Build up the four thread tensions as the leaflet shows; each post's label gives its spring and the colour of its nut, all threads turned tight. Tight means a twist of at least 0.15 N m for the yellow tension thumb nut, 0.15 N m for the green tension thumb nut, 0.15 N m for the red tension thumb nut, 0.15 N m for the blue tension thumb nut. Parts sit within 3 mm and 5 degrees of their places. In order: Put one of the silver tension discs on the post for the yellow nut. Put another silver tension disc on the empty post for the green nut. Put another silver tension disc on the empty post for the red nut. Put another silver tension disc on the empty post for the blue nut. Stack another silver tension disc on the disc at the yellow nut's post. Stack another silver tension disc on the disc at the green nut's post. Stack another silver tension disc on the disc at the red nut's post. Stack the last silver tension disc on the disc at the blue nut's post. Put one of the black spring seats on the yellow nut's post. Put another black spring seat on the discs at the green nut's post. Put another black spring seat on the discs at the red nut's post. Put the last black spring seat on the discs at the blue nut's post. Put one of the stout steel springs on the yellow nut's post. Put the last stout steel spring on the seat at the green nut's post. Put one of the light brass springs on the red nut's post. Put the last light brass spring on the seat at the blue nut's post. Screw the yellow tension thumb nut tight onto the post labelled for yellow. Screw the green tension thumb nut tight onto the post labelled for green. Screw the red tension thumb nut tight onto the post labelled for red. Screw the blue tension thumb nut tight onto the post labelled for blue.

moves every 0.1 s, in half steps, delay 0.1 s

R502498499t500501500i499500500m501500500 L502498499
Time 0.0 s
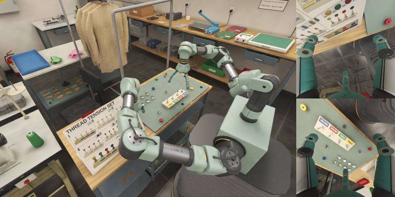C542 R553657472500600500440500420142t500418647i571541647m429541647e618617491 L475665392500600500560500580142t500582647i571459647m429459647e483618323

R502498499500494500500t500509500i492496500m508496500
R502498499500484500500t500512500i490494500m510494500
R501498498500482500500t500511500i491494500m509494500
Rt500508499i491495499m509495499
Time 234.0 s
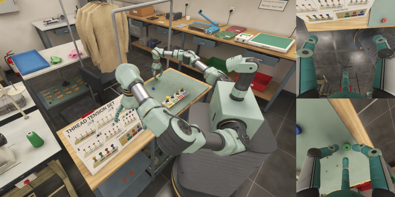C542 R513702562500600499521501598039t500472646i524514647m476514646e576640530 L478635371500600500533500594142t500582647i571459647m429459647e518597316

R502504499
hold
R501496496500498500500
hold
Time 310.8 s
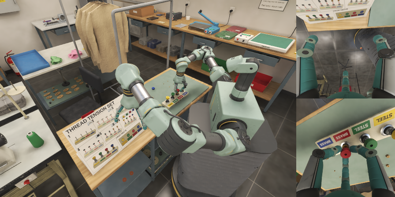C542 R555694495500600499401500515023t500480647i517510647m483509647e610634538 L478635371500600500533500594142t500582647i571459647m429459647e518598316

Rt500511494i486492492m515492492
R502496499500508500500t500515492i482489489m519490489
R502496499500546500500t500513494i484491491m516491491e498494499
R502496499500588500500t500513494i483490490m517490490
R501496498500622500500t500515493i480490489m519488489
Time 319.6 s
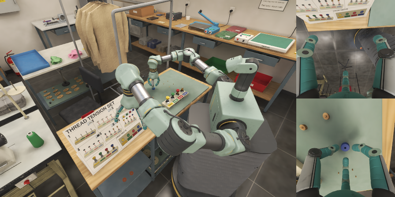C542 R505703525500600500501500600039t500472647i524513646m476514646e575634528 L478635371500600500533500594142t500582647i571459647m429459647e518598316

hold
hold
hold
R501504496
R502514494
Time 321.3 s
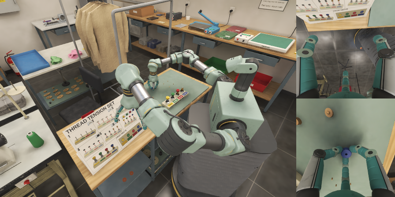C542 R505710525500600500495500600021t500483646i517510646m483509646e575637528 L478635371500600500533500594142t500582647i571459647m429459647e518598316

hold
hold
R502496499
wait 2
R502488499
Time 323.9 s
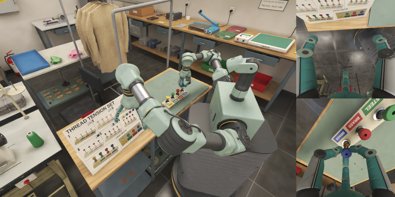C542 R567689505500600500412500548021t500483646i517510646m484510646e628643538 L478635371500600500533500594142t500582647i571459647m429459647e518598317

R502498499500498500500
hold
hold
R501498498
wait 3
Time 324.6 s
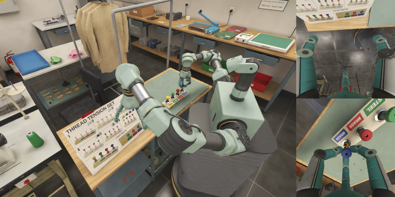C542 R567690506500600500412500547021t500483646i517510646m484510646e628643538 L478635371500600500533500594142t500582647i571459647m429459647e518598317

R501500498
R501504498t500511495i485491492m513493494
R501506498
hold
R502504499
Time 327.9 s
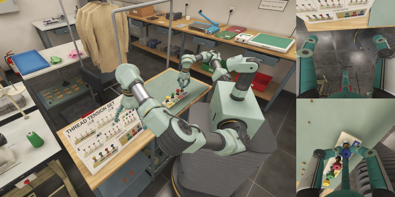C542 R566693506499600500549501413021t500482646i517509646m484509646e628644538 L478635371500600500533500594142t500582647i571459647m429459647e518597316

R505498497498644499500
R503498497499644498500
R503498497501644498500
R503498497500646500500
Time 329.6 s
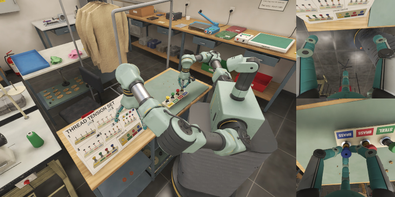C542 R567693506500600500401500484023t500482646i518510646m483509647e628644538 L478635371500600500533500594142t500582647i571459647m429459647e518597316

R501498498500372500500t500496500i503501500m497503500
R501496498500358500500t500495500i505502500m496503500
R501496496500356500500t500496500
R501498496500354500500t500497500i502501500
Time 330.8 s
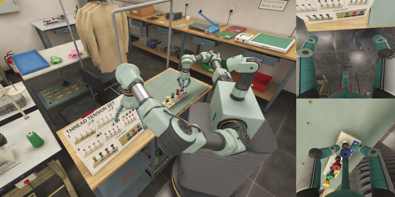C542 R566693506500600500579500439036t500474646i523513647m477513647e628645538 L478635371500600500533500594142t500582647i571459647m429459647e518597316

R501496498500352500500
R503496497500352500500
R503498497500354500500
R503498497500354500500
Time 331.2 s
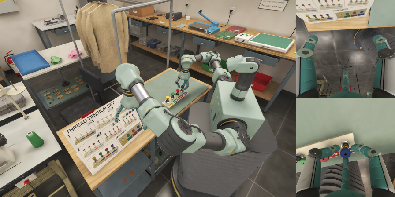C542 R566693506500600500599500517036t500474646i523513647m477513647e628645538 L478635371500600500533500594142t500582647i571459647m429459647e518597316

R501498498500354500500
R501496498500352500500
R501496498500352500500
R502496499500352500500
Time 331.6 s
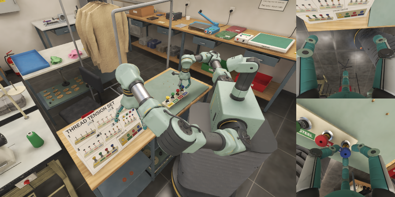C542 R566693506500600500555500583036t500474646i523513647m477513647e628645538 L478635371500600500533500594142t500582647i571459647m429459647e518597316

R502498499499352502500
R502498499499352502500
R501498498500352500500
R501498498502354501500
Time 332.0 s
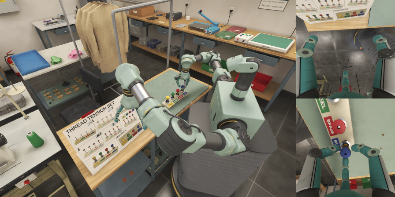C542 R567693506500600500476500597036t500474646i523513647m477513647e628645538 L478635371500600500533500594142t500582647i571459647m429459647e518597316

R501496498502354501500e494496500
R501496498500362500500t500503500i496498500m504498500
R503496497500400500500t500504500m505497500
R503498497500454500500t500504500i496498500m505497500
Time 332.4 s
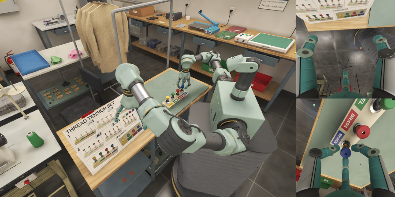C542 R566693506500600500414500551033t500475646i521512647m479512647e628645538 L478635371500600500533500594142t500582647i571459647m429459647e517597316

R501498496500528500500t500504500i496498500m505498499
R501498498500588500500t500504500i496498500
R501498498500626500500t500501500i497499499m504498499
R502496499500642500500t500503498i493496496m508495496
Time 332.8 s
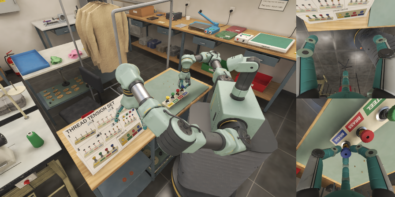C542 R566693506500600500422500563024t500480646i518510647m483511647e628645538 L478635371500600500533500594142t500582647i571459647m429459647e517597316

R502496499500646500500t500507496i488494494m512493494
R502496499500648500500t500509496i488494494m512492494
R501496498500648500500t500509496i487495494
R501496498500648500500m511493494
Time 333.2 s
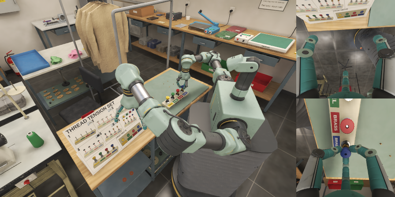C542 R567693506500600500492500600022t500480646i517508646m485509646e628645538 L478635371500600500533500594142t500582647i571459647m429459647e517597316

R501496498500648500500
R501496498502648501500
R501496498502648501500
R501496498502648501500
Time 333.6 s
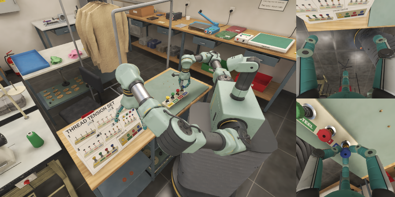C542 R566693506500600500567500574022t500480646i517508646m484509646e628645538 L478635371500600500533500594142t500582647i571459647m429459647e517597316

R502496499500648500500e496500499
R502496499500648500500
R502496499500648500500
R502496499500648500500
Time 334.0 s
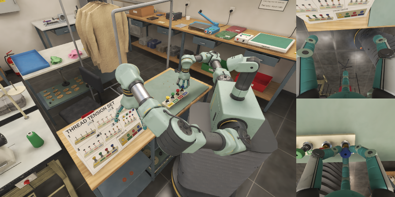C542 R566693506500600500600500501022t500480646i517509646m484509646e628645538 L478635371500600500533500594142t500582647i571459647m429459647e517597316

R502496499500648500500
R502496499500648500500e498494499 Le499502504
R502496499500648500500
R502494499500652500500
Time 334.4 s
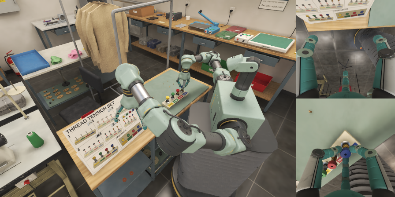C542 R566693506500600500571500429022t500480646i516509646m484509646e628645538 L478635371500600500533500594142t500582647i571459647m429459647e517597316

R502496499500656500500
R502496499500652500500i489494494
R502496499500648500500
R502494499500648500500
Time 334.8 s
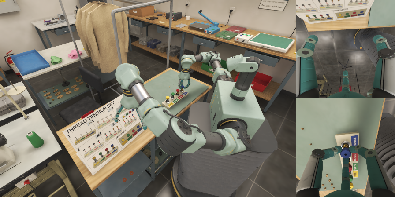C542 R566693506500600500493500400022t500481645i516509646m484509646e628645538 L478635371500600500533500594142t500582647i571459647m429459647e517597316

R502494499500648500500
R502496499500648500500
R503496497500648500500
R503494497500640500500
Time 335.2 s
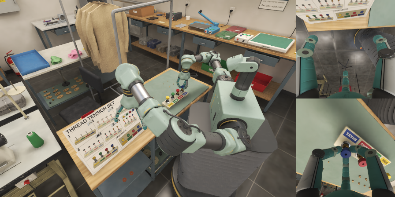C542 R566693506500600500422500438022t500481645i517509646m484510646e628645538 L478635371500600500533500594142t500582647i571459647m429459647e517597316

R503494497500602500500
R503494497500558500500
hold
hold
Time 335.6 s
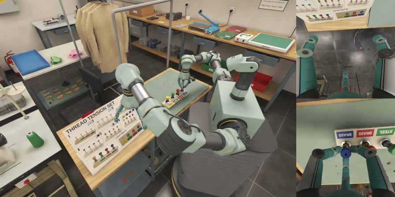C542 R566693506500600500401500487022t500481645i517509646m484510646e628645538 L478635371500600500533500594142t500582647i571459647m429459647e517597316

hold
Rm511491494
R502494499500498500500t500504498i494497497m506495497
R502494499500494500500t500501500i500499500m501500500
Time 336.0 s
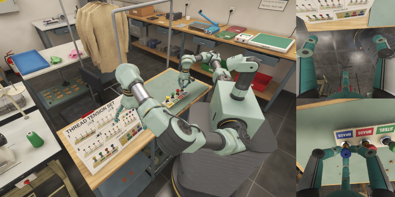C542 R566693506500600500401500488022t500481645i517509646m484510646e628645538 L478635371500600500533500594142t500582647i571459647m429459647e517597316

R502496499500468500500t500498500i501501500m499501500
R501496496500426500500t500497500i502501500m498502500
R501496496500388500500t500496500i503502500m497502500
R501498498500364500500t500498500
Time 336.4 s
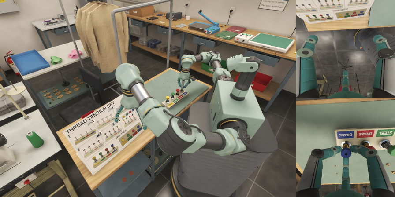C542 R567693506500600500406500466027t500478646i519511646m482511647e628645538 L478635371500600500533500594142t500582647i571459647m429459647e517597316

R501498498500356500500i502501500m499501499
R501498498502354501500t500499501i502501500m497501500
R501496498502352501500t500498501
R503496497502352501500i501501500
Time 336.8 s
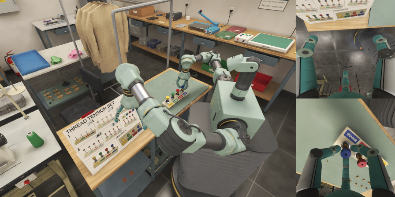C542 R566693506500600500458500409032t500476646i522512646m480513646e628645538 L478635371500600500533500594142t500582647i571459647m429459647e517597316

R502498499500352500500
R502498499500352500500t500499500
R501498498500354500500
R501496498502352501500
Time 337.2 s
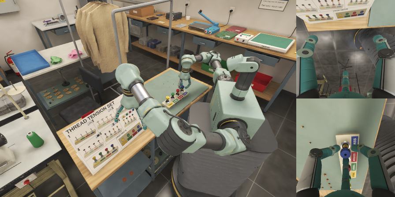C542 R567693506500600500538500408035t500475647i522513647m478513647e628645538 L478635371500600500533500594142t500582647i571459647m429459647e517597316

R501496496502352501500
R501496496502352501500
R503498497500354500500
R502498499500354500500
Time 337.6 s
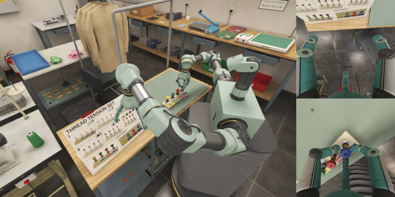C542 R566693506500600500594500465035t500474647i522513647m478513647e628645538 L478635371500600500533500594142t500582647i571459647m429459647e517597316

R502498499500354500500
R501496498500352500500
R501496498500352500500
R501496498500352500500
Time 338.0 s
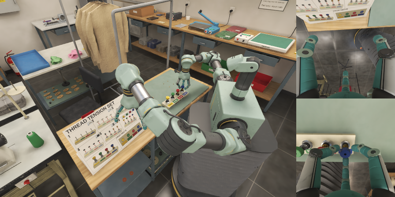C542 R566693506500600500589500545035t500474647i522513647m478513647e628645538 L478635371500600500533500594142t500582647i571459647m429459647e517597316

R501498498502352501500
R502498499502352501500
R503498497500352500500
R502496499500354500500
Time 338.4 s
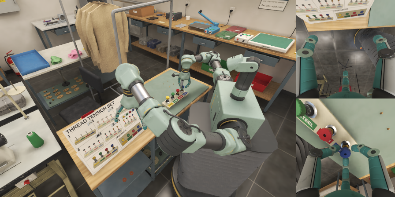C542 R566693506500600500527500596035t500474647i522513647m478513647e628645538 L478635371500600500533500594142t500582647i571459647m429459647e517597316

R501496498500354500500
R501496498500354500500
R501498498500352500500
R501498496500352500500
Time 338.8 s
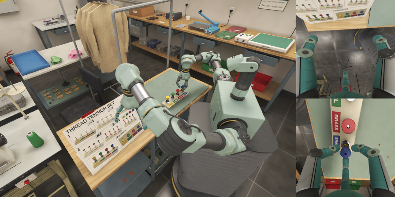C542 R566693506500600500449500586035t500474647i522513647m478513647e628645538 L478635371500600500533500594142t500582647i571459647m429459647e517597316

R501498496500378500500t500505500i496498500m504497500
hold
R502496499500492500500t500505500i496498500m505497500
R502496499500560500500t500504500i496498500m504498500
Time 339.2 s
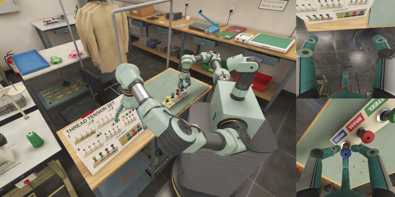C542 R566693506500600500409500540028t500479647i519511647m481511647e628645538 L478635371500600500533500594142t500582647i571459647m429459647e517597316

R502496499500610500500t500503499i496498498m505497498
R501498498500636500500t500506497i492495496m508495495
R501498498500644500500t500507496i491495495m509495495
R501498498500646500500i490495496
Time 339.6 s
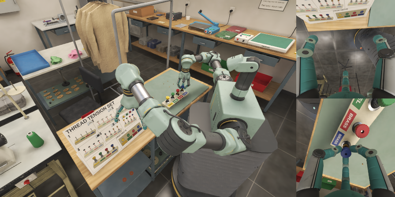C542 R567693506500600500444500583022t500481646i518510646m484509646e628645538 L478635371500600500533500594142t500582647i571459647m429459647e517597316

R501496498502648501500t500508497i489495495m509495496e494498498
R501496498502648501500t500509496i488494494m510494495
R501496498500648500500m511494495
R501496498500648500500i488494494
